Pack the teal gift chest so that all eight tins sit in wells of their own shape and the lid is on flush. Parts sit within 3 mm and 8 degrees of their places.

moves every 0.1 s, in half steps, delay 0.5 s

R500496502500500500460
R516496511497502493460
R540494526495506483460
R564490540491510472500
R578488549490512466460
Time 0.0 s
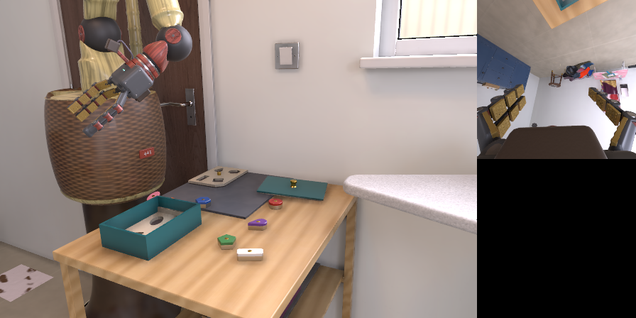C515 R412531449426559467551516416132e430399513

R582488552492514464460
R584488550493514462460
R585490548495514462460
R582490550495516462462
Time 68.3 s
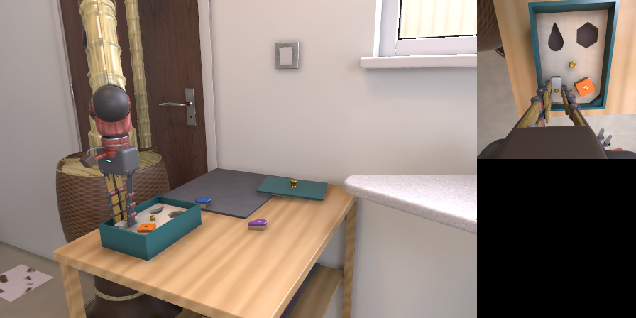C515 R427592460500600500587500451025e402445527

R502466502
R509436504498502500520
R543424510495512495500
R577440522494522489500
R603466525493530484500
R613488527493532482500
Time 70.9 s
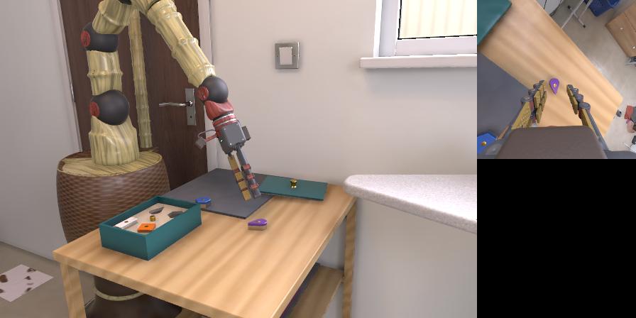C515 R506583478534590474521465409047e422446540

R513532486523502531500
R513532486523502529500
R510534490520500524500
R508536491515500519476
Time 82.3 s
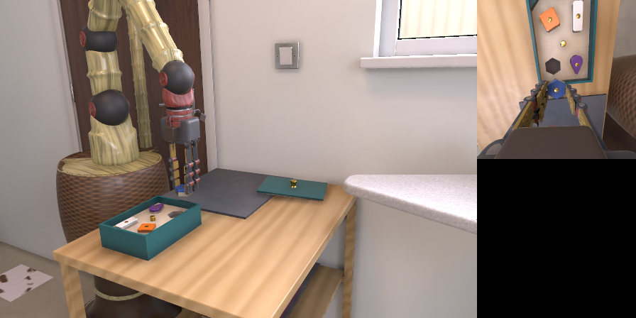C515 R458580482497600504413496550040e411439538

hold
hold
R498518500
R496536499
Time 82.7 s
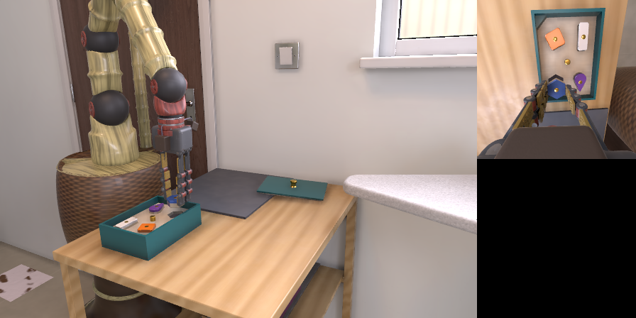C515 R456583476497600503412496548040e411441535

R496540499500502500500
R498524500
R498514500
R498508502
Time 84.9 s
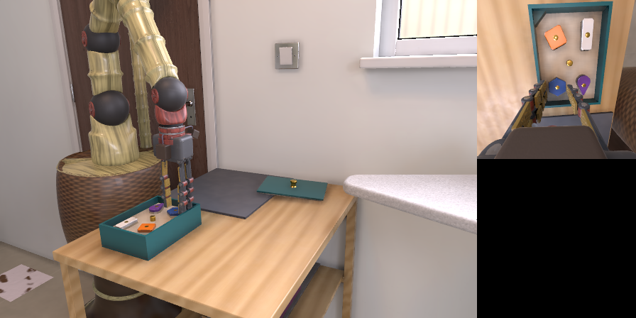C515 R456586476497600503412496548046e413442533

R577502567495464485500
R579500568495464485500
R579502568493462484500
R579502568491464484500
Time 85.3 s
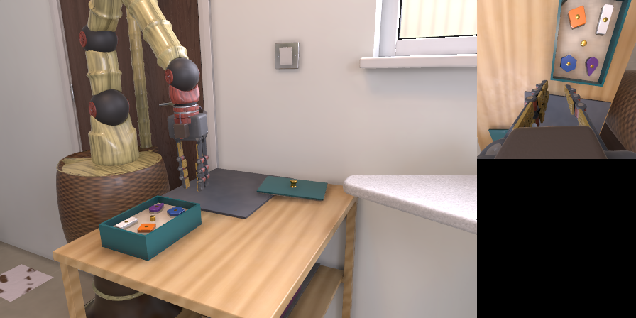C515 R469577487505600501404504529034e411438542

R577502567491464484500
R579500566490464486500
R579500566490464486500
R579500566488464486500
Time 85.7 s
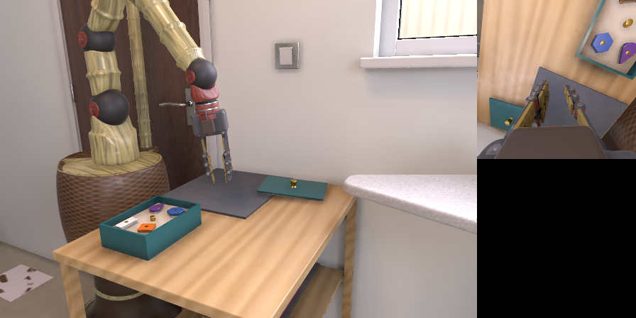C515 R486578501514599498401514503035e413438547

R577502567486464485500
R577502567486464485500
R577502567486464485500
R577500565486466487500
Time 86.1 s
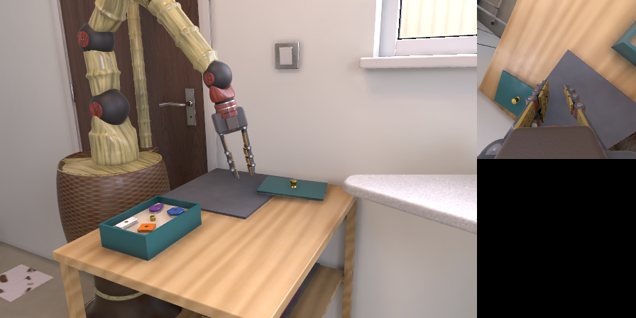C515 R502579515523597496405522477035e417439551

R569500558486470487500
R556500547490476490500
R531498528493484493500
hold
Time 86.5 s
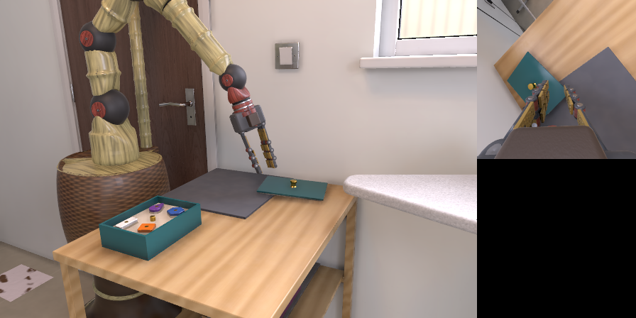C515 R521580530534594493418526449035e425442556

R498496502
hold
R498498500502500502500
R504504499502500509500
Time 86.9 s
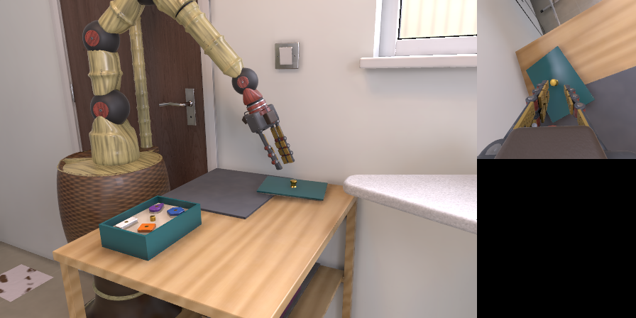C515 R534580541542591492431526432035e431445559

R509510498505500519500
R513516496507500528500
R515518495508500534500
R515520495508500536500
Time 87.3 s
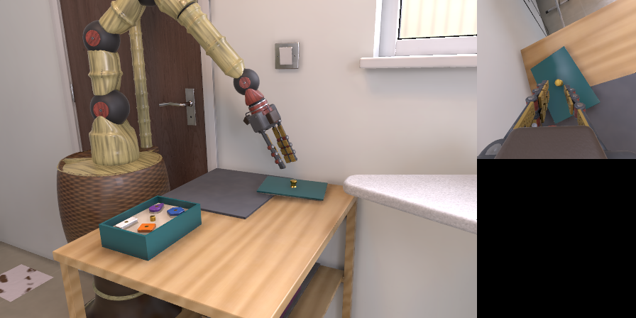C515 R535580541543590492433526431035e430444559

R515522495508500536500
R515524495508500534500
R513526494506500532500
R509528496504500521500
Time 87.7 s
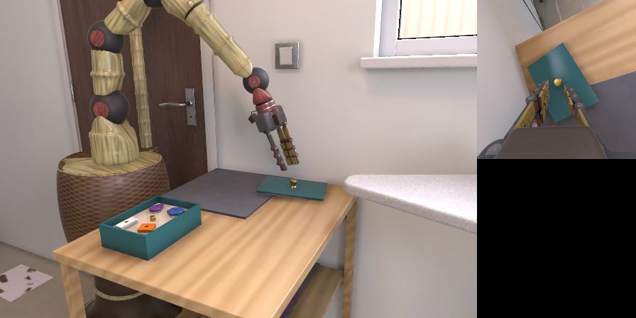C515 R537582541532595495430520432035e437447558

R502530498502500511476
R496528499501500504500
R496524501
R498516502
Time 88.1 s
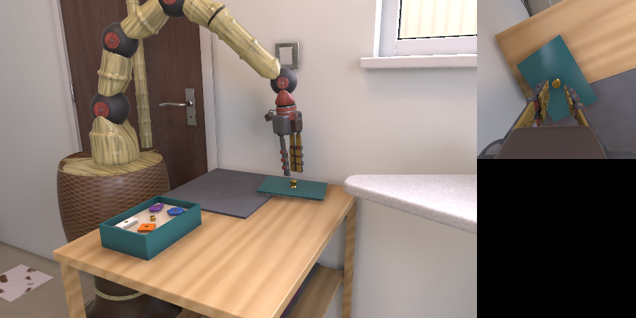C515 R540588540506600501427505432035e453455554

R498504500
Re498514500
hold
hold
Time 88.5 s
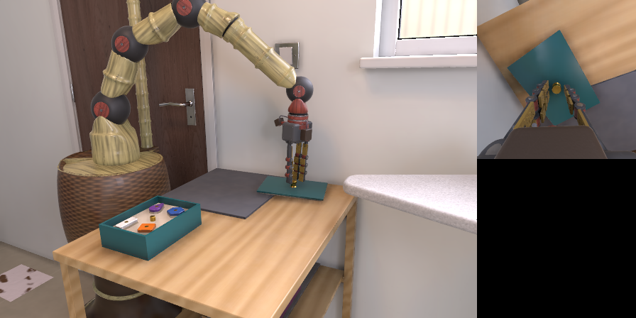C515 R542595539494600503426498432033e462463552

hold
hold
hold
R498494500
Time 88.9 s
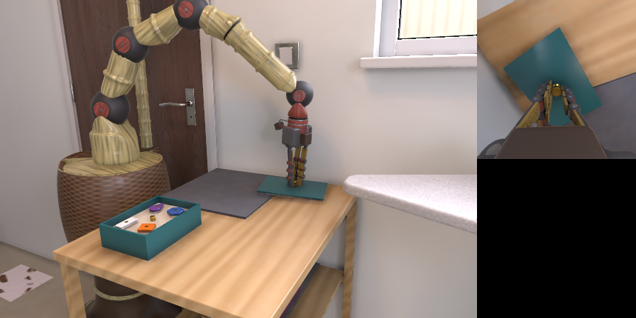C515 R542597539495600503426498432020e462464552

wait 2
R496464499500496498500
R494434499499490496500
R482410488497478493500
R462412477497468493500
R441428458499464496500
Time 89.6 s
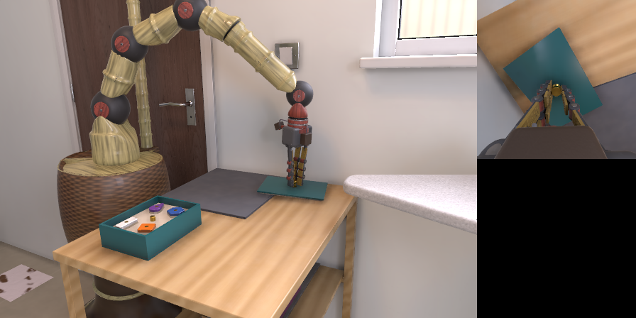C515 R542597539495600503426498432020e462464552

R425450445498462498500
R414472435498462500500
R411482433498464502500
R407490432498466502500
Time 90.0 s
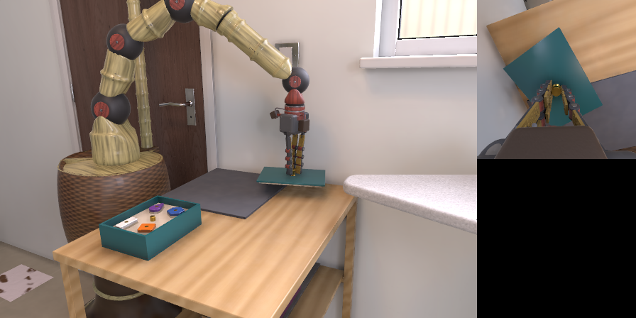C515 R539584538498600501434500425020e456458553

R407496432500466502500
R405496431500468502500
R407496430500468502500
R407496430498466502500
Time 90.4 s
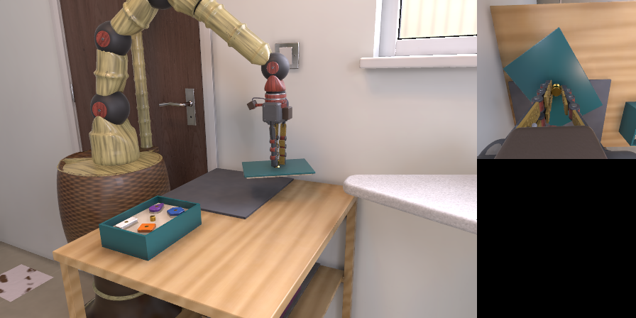C515 R524576527501600500457500410020e441448551

R405498430498466502500
R405496430498468502500
R407496430500468502500
R407496430500466502500
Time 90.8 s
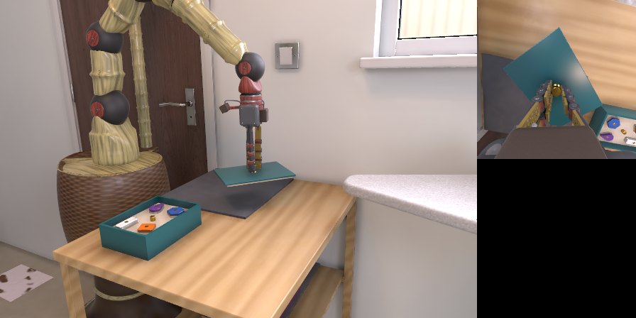C515 R505575513500600500479500402020e429443548

R407496430500466502500
R405496430498468502500
R405498430498468502500
R405502431498466502500
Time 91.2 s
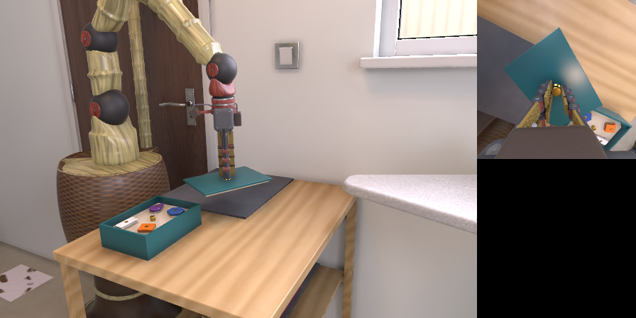C515 R486575499501600500503500400020e419440545

R411506433500468502500
R425520443500474502500
R445530457498480502500
R469528478
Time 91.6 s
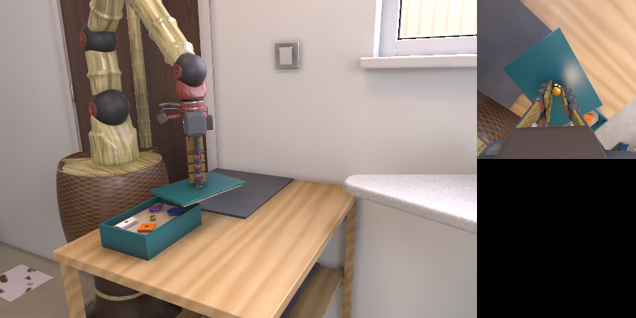C515 R468575484501600500527500404020e411439543

R489512494
Re504512499
hold
R500496500500500500500
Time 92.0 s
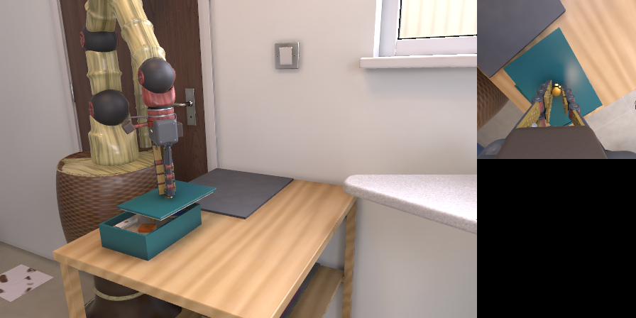C515 R450579471501600501548500412020e407440536

hold
R494498499
R475498493501496496500
R457500488501494494500
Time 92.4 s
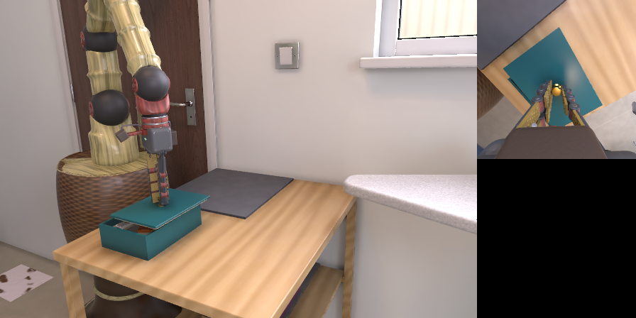C515 R448581470500600499549499413020e407441536

R463504489501496494500
R483506495
R494504499
R494502501500498502500
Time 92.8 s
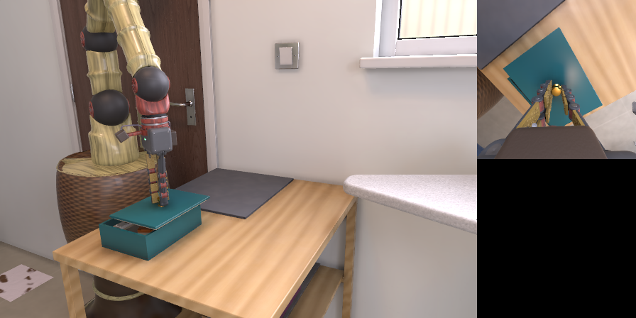C515 R447582469501600500550500413020e406441535

R496502501499498504500
R498508502501500508514
R500508500499500506504
R500506500
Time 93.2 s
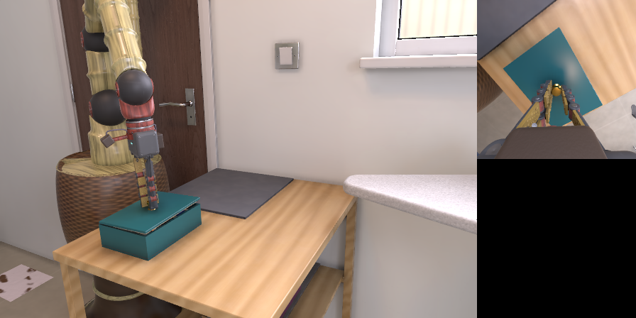C515 R442583467503600501551499414020e404441534

hold
hold
hold
hold
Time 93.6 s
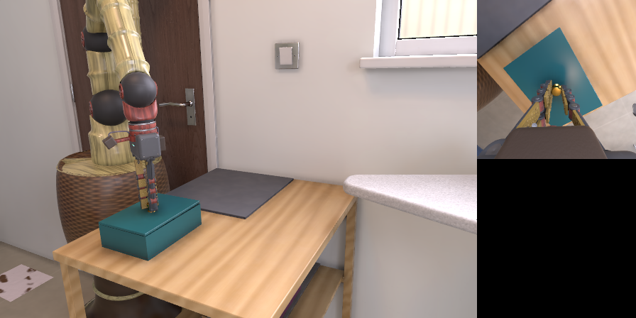C515 R442585468500600501552501414020e405442533

hold
hold
hold
hold
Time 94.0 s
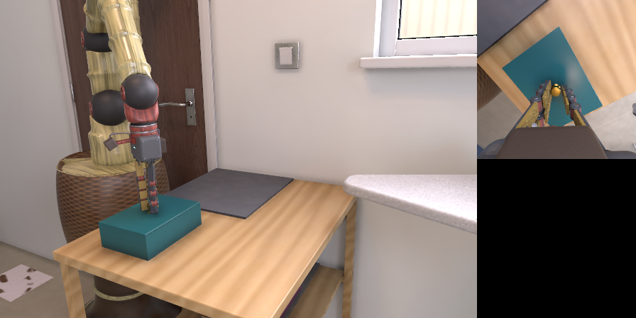C515 R442585467500600500552500414024e406442533

R499498504
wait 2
R500498502
hold
R500494502500500500540
R500472502500500500540
R500446502498500500540
R497424507491500494540
R491418517483500491540
R488426522476500487540
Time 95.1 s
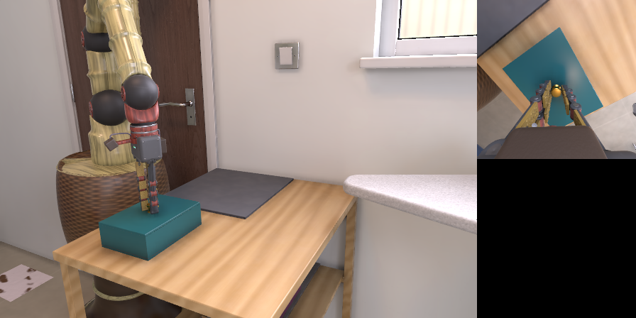C515 R442586468500600500552500414024e406442533

R487442524472500485540
R488452522471500482540
R488456522471500482540
R488464518476500487540
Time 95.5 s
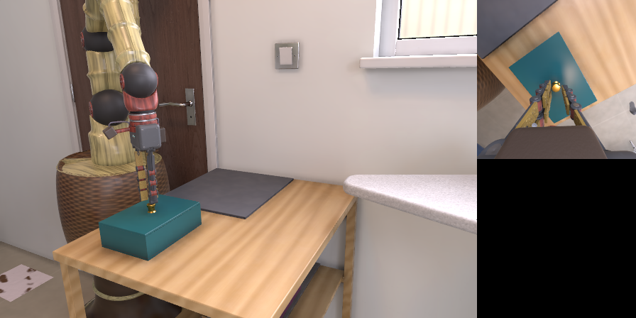C515 R442575468502600496552495414029e399437544

R491474515481500490540
R495486505491500494540
R498494502498500498540
R498496500500500500537
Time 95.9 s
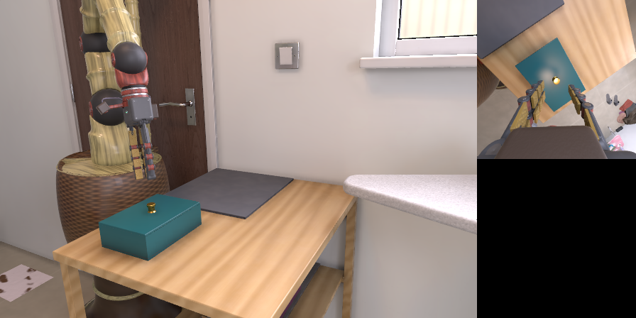C515 R440564472512597478550476417059e390434560

hold
hold
hold
R498498500
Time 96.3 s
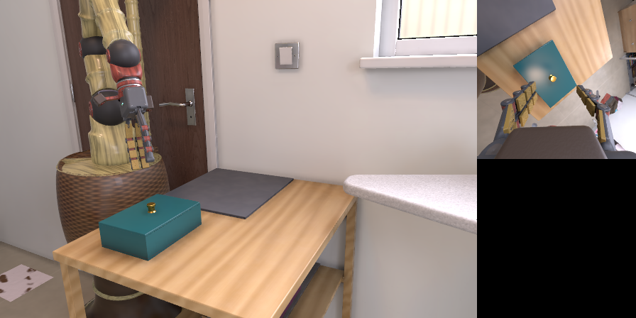C515 R438559475519592465548460422099e383434573

R498498498
hold
hold
R498498500
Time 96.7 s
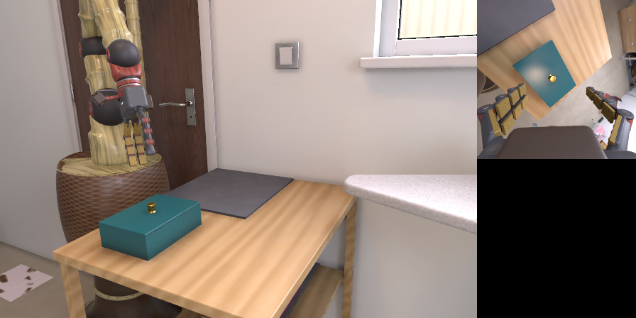C515 R438558475519592465548460422129e383434574

hold
hold
hold
hold
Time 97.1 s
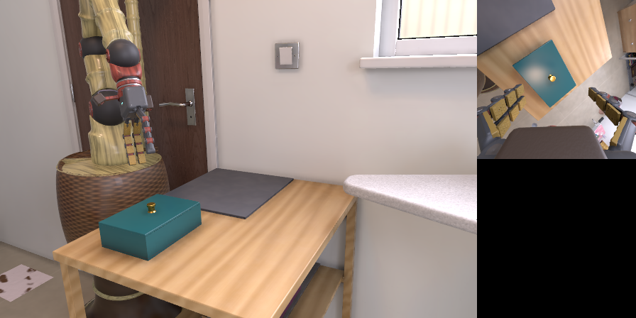C515 R438559475519592465548460422132e383434573

hold
hold
hold
hold
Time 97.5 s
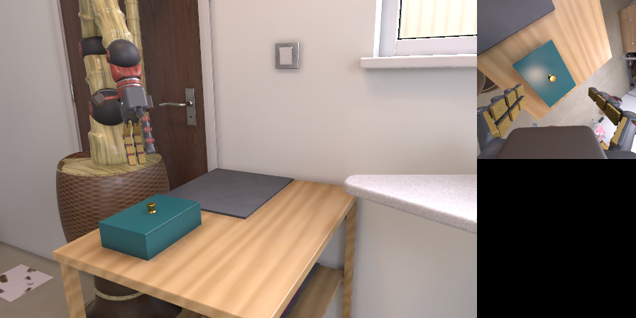C515 R438559475519592465548460422132e383434573

hold
hold
hold
hold
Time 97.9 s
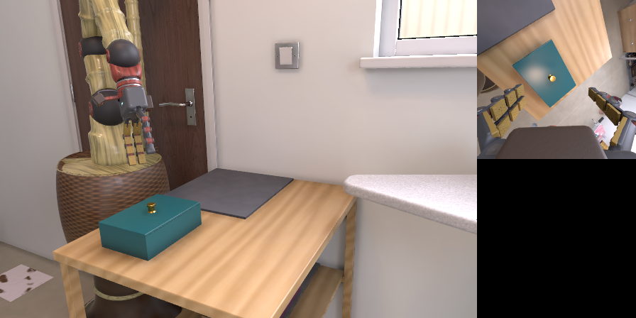C515 R438559475519592465548460422132e383434573

done
